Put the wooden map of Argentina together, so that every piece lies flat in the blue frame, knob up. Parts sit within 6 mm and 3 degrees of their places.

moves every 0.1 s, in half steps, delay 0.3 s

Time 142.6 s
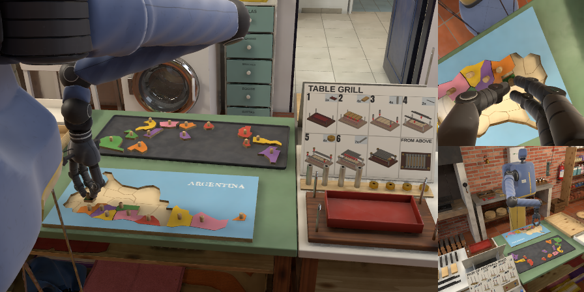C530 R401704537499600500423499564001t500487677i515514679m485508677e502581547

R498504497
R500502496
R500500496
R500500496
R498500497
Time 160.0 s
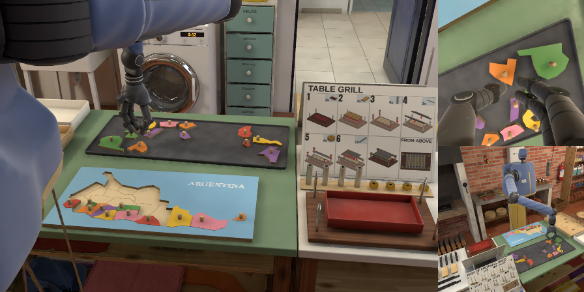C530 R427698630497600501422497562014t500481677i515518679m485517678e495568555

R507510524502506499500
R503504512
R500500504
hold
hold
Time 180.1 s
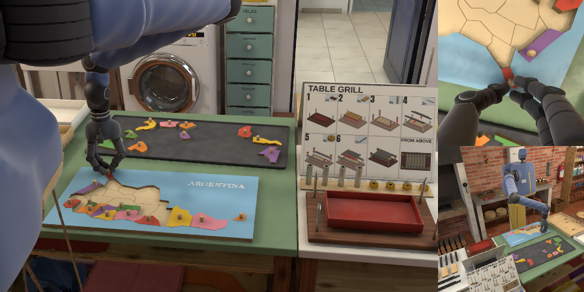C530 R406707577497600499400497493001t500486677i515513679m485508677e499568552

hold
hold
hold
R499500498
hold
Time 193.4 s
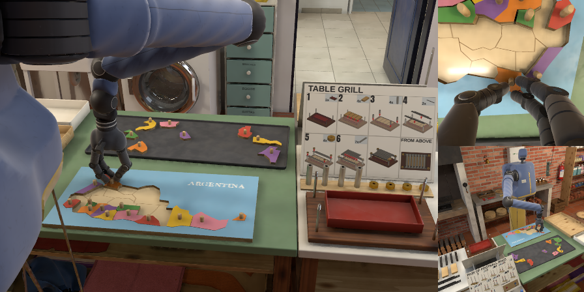C530 R412707564497600502402496521007t500485676i515518679m485511677e512579541

Rt500495500m500503500
Rt500498500
R496486498
R495474499
R497468502t500502500
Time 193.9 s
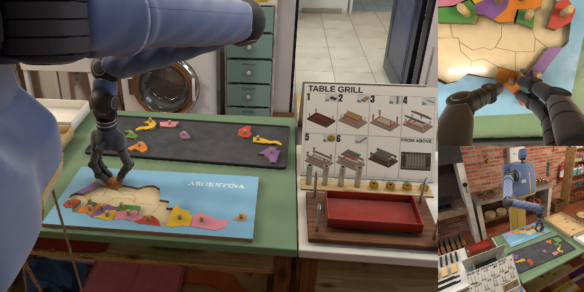C530 R412707564497600502402496521021t500476676i515520678m485519678e512579541

R498468508t500503500i500498500m500498500e500478504
R500470523500492500500t500504500e501472506
R500472539500482500500t500504500
R501478564499470498500t500502500i500498500m500498500
R500482589499458498500t500502500i500499500m500499500
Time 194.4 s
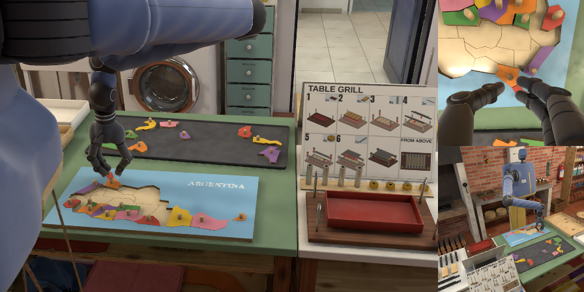C530 R411700566496600502402496518018t500478676i515518678m485518678e512574543

R498490606500450500500i500499500m500498500e464476529
R498494618500446500500i500501500m500501500e457474533
R500494624502442499500m500501500e447478536
R499496622502442499500e441478538
R499496622502442499500e434478537
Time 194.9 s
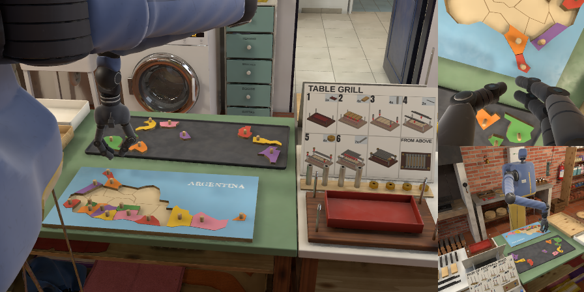C530 R412697591496600499402496479013t500481676i515517678m485516678e504567549

R499496619502442499500e424482541
R500500609502448499500e422488537
R499506599503454501500e425494531
R498510583504462500500
R500514563503468498500
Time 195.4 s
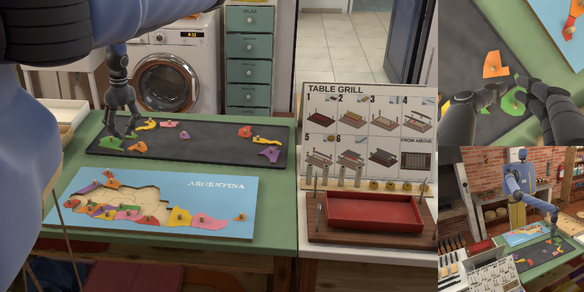C530 R413697624497600496427496432014t500481676i515518678m485518678e485562560

R499514545503478498500
R499510529503486498500
R498508513502492499500
R500502504
hold
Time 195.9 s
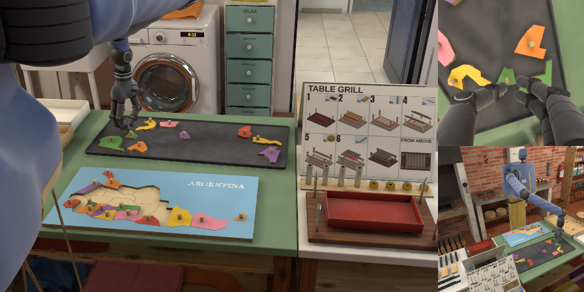C530 R413701641498600497448496415014t500481676i515518678m485518678e470562565

hold
hold
R498510497500498500500
R497522495
R497526495
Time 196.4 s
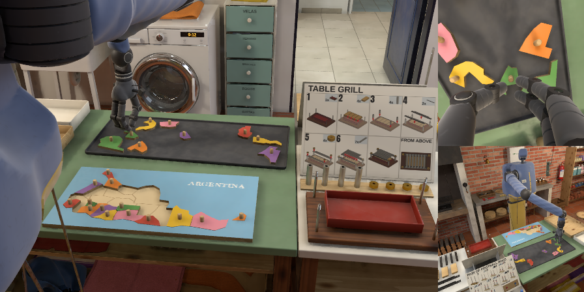C530 R413702642499600497449497414014t500481676i515518678m485518678e469562566

R496520498
R497510499
R499500498
hold
Rt500504500i500496500m500495500
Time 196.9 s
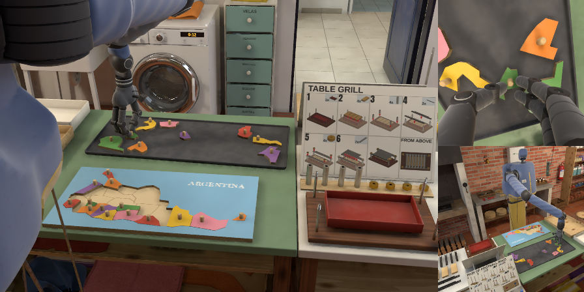C530 R412707642498600497449496414014t500482676i515518678m485518678e467566566

hold
Ri500496500
Rt500504500i500496500m500495500
Rt500504500i500500501m500495500
Rt500499500i500501500m500495500
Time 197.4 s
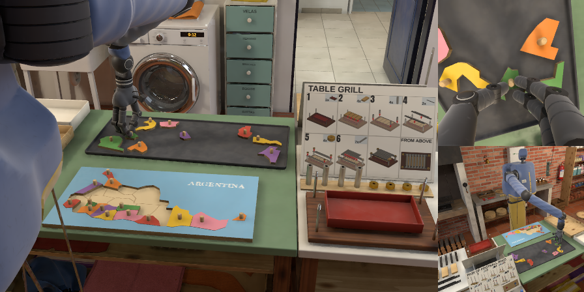C530 R413707642498600497449496414007t500485676i515515678m485513678e468566566

Rt500501500i500498499m500500499
Rt500503499i500494498m500499499
Ri500495498
hold
Rt500503499
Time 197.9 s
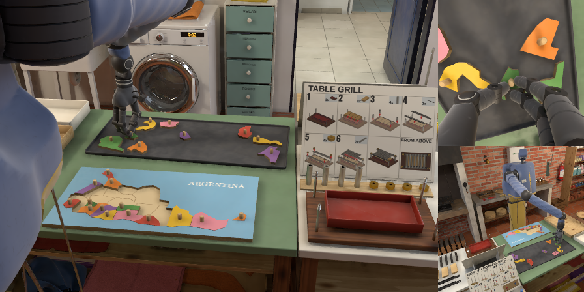C530 R413707642498600497449496414003t500486677i515515678m485509677e468566566

hold
hold
R498484497
R498470497
R497460495
R496460489500498500500
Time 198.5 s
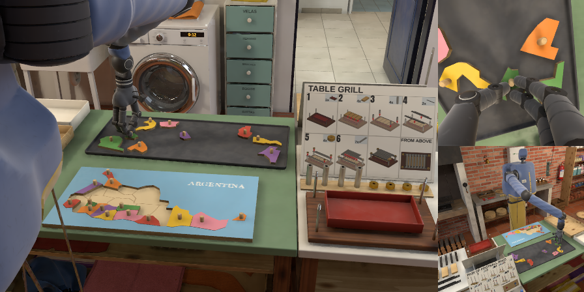C530 R413707642498600497449496414002t500487676i515514678m485508677e468566566

R496468474500490500500
R495478456500480500500
R490482433500468500500e530472491
R486486410500454500500e531468493
R485492393500444500500e533470492
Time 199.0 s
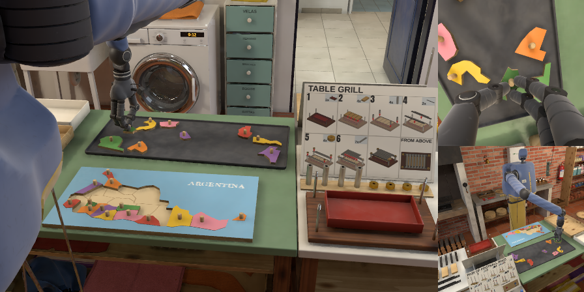C530 R412698636499600497456497410002t500487676i515514678m485508677e474559564

R484496379497438499500
R483496375497434499500
R480498374498434501500
R483498375498436501500e517478494
R483498375497434499500
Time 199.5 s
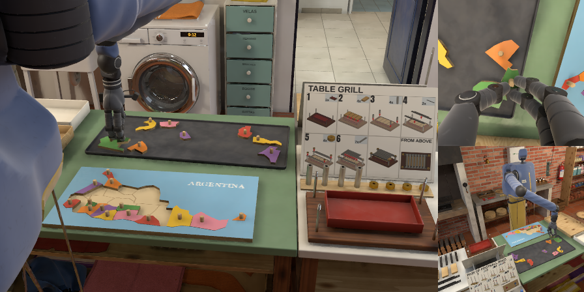C530 R408697608501600497507497400002t500487676i515514678m485508677e484550561

R482498373499434498500
R483500378499436498500
R484500384497440499500
R485504397497448499500e513534495
R488506414497456499500e511536496
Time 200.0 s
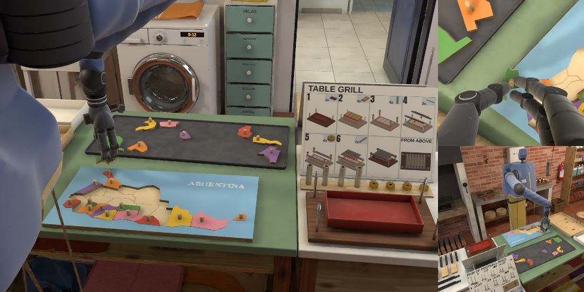C530 R405697574503600499563497423002t500487676i515514678m485508677e486544560

R491508431498464501500
R490506452498476501500e500514500
R493508465497484499500e505526497
R496500481499492498500e512530493
R498498492500496500500e517526490
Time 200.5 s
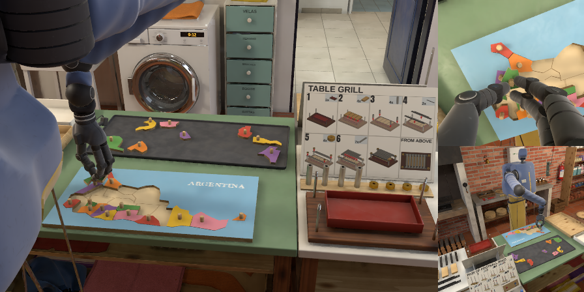C530 R402699553503600499588497452002t500487676i515514678m485508677e487550560

Re514518492
R499498498
hold
hold
R499510498500496500500
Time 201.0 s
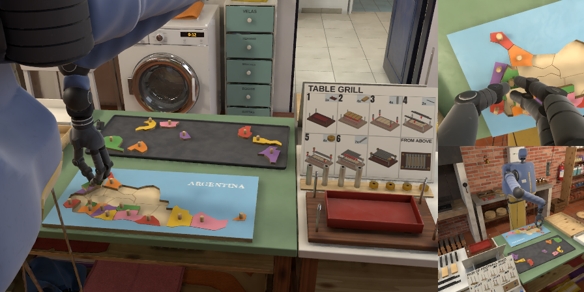C530 R402700551503600498590496456002t500487676i515514678m485508677e489555559

R499522498500494500500
R499526498500496500500
R497522499
R497514499500500500500
R497510499
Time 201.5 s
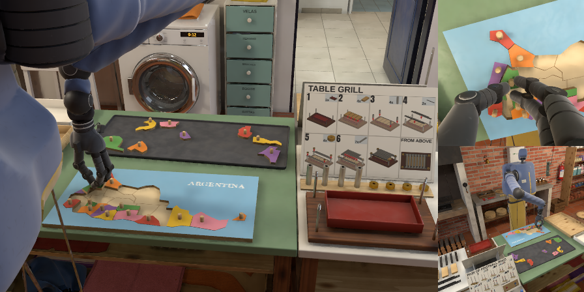C530 R402704551503600498591496459002t500487676i515514678m485508677e488558559

hold
R498502501
R499500503
R498500501
R497500499
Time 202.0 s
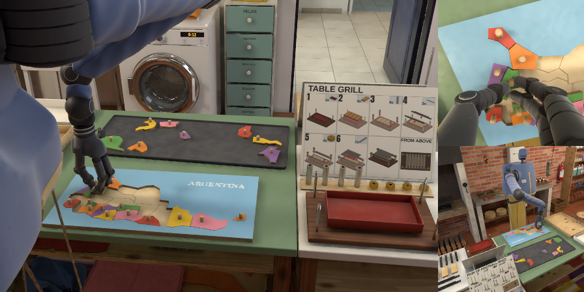C530 R402707551503600498591496459002t500487676i515514678m485508677e488560559

R499500498
R499500498
hold
hold
Ri500497499
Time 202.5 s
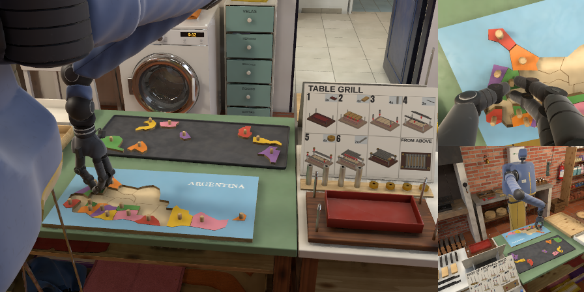C530 R402707551503600498591496459002t500487676i515514678m485508677e488560559

Rt500501500i500499500
Rt500499500i500501500m500501500
Rt500497500i500502500m500503500
Rt500496500i500503500m500504500
Rt500495500i500504500m500505500
Rt500493500i500504500m500508501
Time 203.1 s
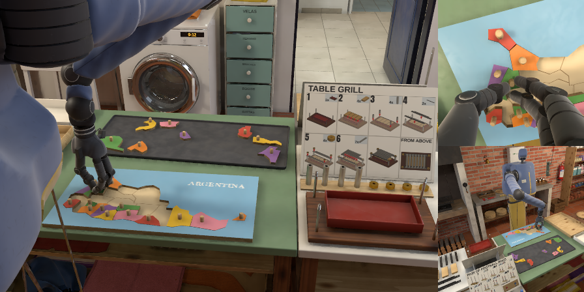C530 R402707551503600498591496459003t500487676i515515678m485509677e488560559

Rt500493501i500502500
Rm500505501
Rt500496501
R499496498
R499486498m500501500
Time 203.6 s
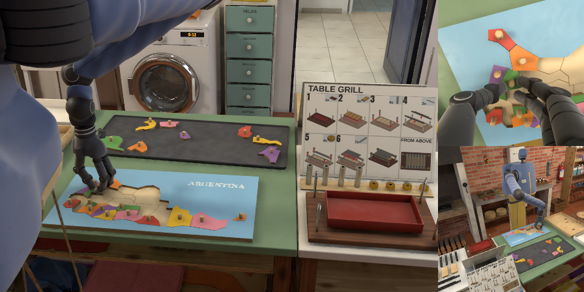C530 R402707551503600498591496459016t500480676i515520678m485517678e488560559

R501476497t500500501
R503468501t500502500
R504466507t500504500i500498500m500499500
R509470518500506500500t500504498i500497499m500497499
R517474532499512498500t500502499i500499500m500499500
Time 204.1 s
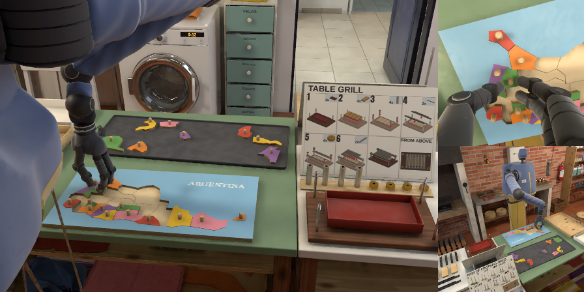C530 R402703552503600498591496459020t500477677i515520678m485519678e489557559

R535480554499520498500t500501500i500499500m500499500e529474487
R549484573500528500500
R560490588500534500500
R568494597500538500500
R571496602502538499500
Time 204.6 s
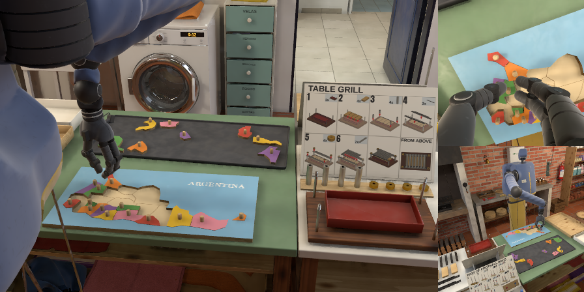C530 R410697563503600497584496446014t500481677i515518678m485517678e496551556

R571496602502538499500e527498484
R569496603502540499500e517498490
R569496603502540499500
R570498601502538499500
R569498599502538499500
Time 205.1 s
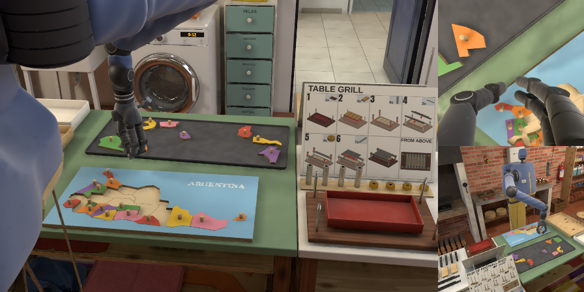C530 R429697591502600496559496420014t500481677i515517678m485517678e505550550

R571496602502540499500
R570496601502538499500
R563500593503534498500e478518513
R554506582503532498500e471522517
R545512567503526498500
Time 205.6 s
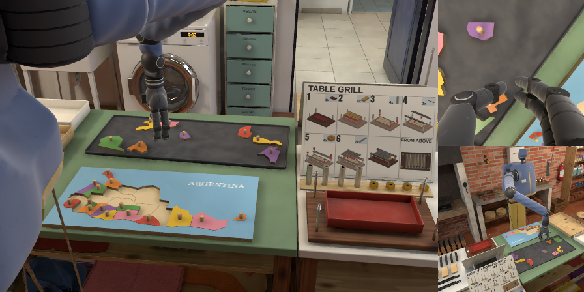C530 R449697619500600495526495404014t500481677i515517678m485517678e506554550

R535514551503520498500
R524514537502516499500
R514512524502510499500
R507508512
R502502503502502499500
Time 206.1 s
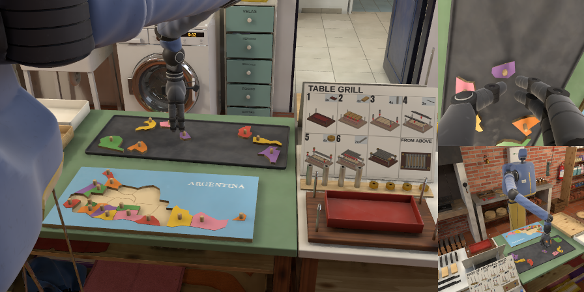C530 R461700637500600496503496400014t500481677i515517678m485517678e499559553

R500496500
hold
hold
hold
R498510497
R497522495
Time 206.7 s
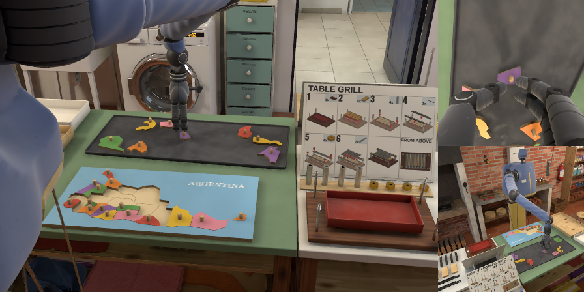C530 R462702639500600496501496400014t500481677i515517678m485517678e498560554

R497524495
R498516497
R499508498
hold
hold
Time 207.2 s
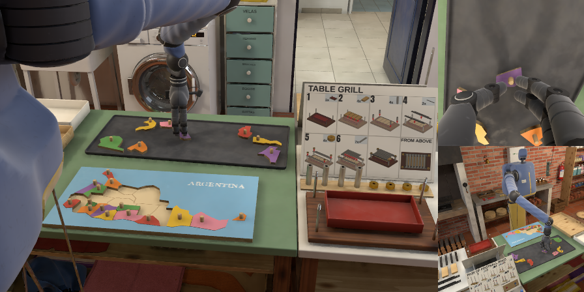C530 R462707638500600496501496400014t500481677i515517678m485517678e497564554

Rt500504500i500496500m500496500
Rt500505500i500495500
Rt500505500i500495500m500495500
Rt500505500i500495500m500495500
Rt500501500i500500499m500495500
R498498497i500500499m500495500
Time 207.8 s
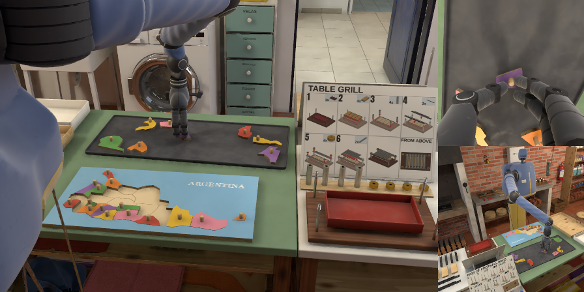C530 R462707639500600496501496400007t500485677i515514678m485514678e497564554

Rt500503499i500497499m500500499
Rt500505498i500494499m500499499
hold
hold
R499482498
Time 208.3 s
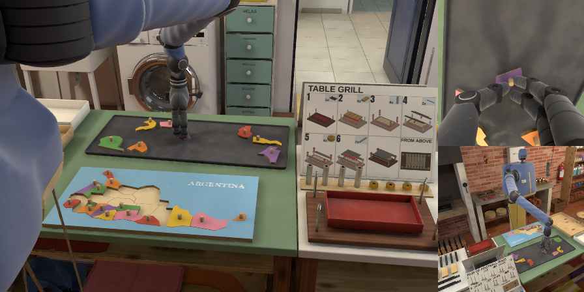C530 R462707638500600496501496400002t500487677i515514679m485509677e497564554

R498468497
R497460495
R493460488
R488466477499496498500
R481478460499490498500
R468484435500484500500e525480487
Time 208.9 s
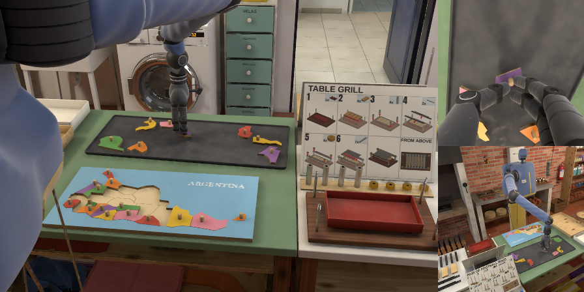C530 R462702638500600497501497400001t500487677i515514679m485509677e500559553

R460486414500478500500
R453490395498474501500
R446496383498472501500
R445498381498472501500
R444498380498470501500e521492485
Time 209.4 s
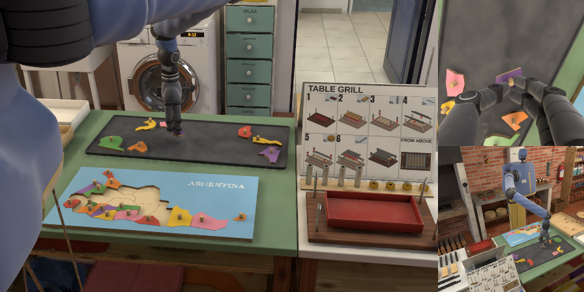C530 R455697622502600497515497401001t500487677i515514679m485509677e509553548

R443498378498470501500
R443498378497470499500
R446500379497470499500
R445498381498470501500e502504499
R450500390498472501500e493506504
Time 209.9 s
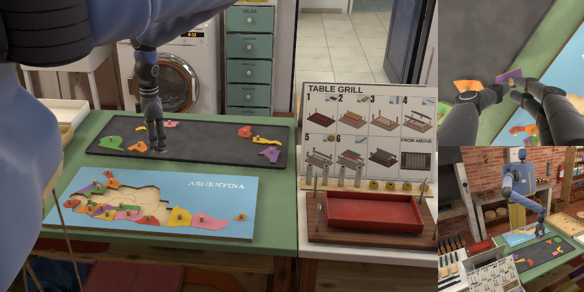C530 R440697589502600498541497409001t500487677i515514679m485509677e515551543

R456504403497476499500e489510509
R462506418497480499500e491514508
R468506435498484501500e490514506
R477506453498488501500
R486506469i500494498
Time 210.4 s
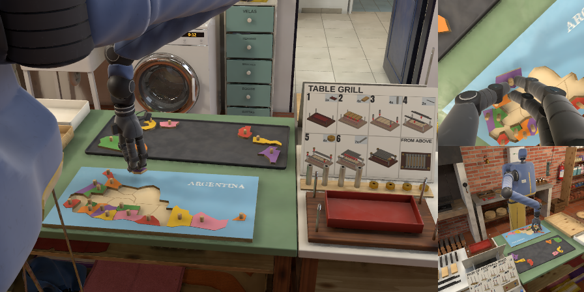C530 R427698560503600498563496423001t500487677i515514679m485509677e513553545

R491502482498496501500
R496500489
hold
hold
hold
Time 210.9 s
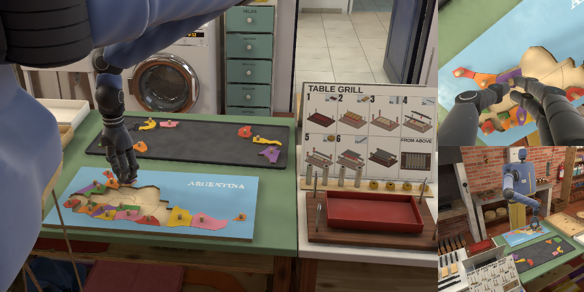C530 R423699551502600497570496428001t500487677i515514679m485509677e511555546

R496510498501496497500
R498522497500494496500
R498524497
R497520499
R497516499
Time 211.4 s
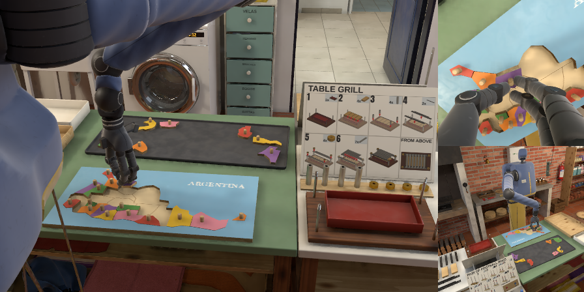C530 R423702550504600497571495430001t500487677i515514679m485509677e509557547

R499510498
R497504499
R495500503
R493500504
R497500502
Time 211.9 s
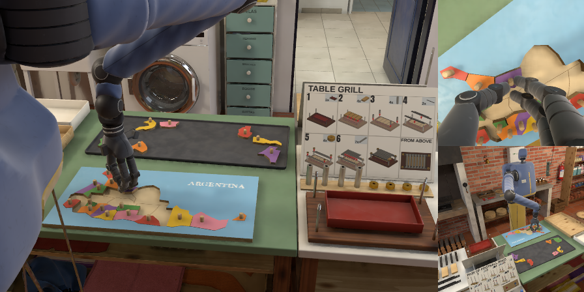C530 R423707551504600497571495430001t500487677i515514679m485509677e508560547

hold
R499500498
hold
hold
Rt500502499i500495498
Rt500501500i500498499
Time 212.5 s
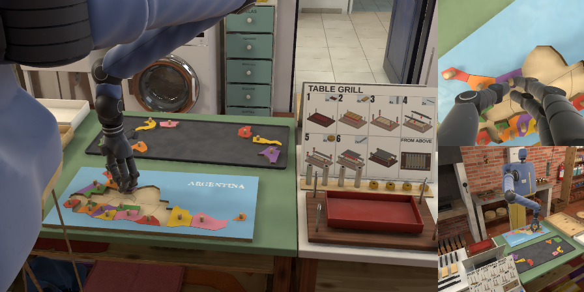C530 R422707551504600497571495430001t500487676i515514679m485509677e508561548

Rt500499500i500501500m500501500
Rt500498500i500502500m500503500
Rt500496500i500503500m500504500
Rt500495500i500504500m500505500
Rt500492500i500505499m500507500
Rt500492501i500503500m500507501
Rt500493501i500501500
Rt500495501
R497496499
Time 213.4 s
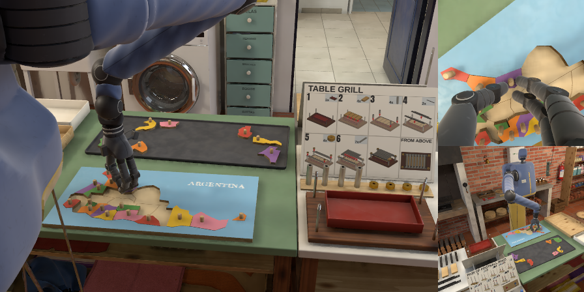C530 R423707551504600497571495430013t500481676i515519678m485515677e508561548

R499486498i500500499
R502476499t500500501
R504468500t500503500
R507466503t500505500i500498500m500499500
R514470512t500503499i500498500m500498500e514474492
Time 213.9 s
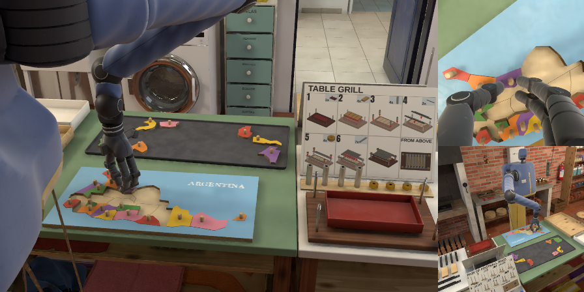C530 R423705552504600497571495430021t500476677i515519678m485519678e509559547

R528474523500504500500t500504498i500496499m500496499e523474484
R549480536500508500500t500502499i500499500m500499500e543478470
R572482550500512500500t500501500e555476460
R587490560500514500500
R596494566502514499500
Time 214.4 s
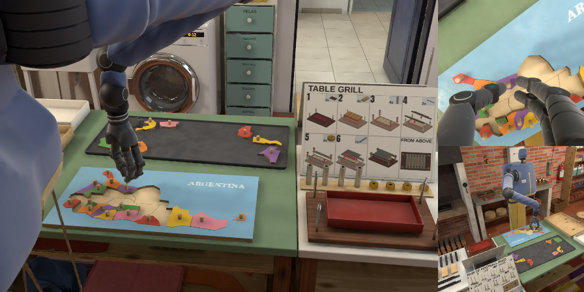C530 R430698557504600497569495428012t500481676i515517677m485516677e515552543

R598494570502514499500e561518442
R599496569500516500500m500501500e554526447
R601500568502516499500e541506459
R598498570502514499500
R599492571502514499500
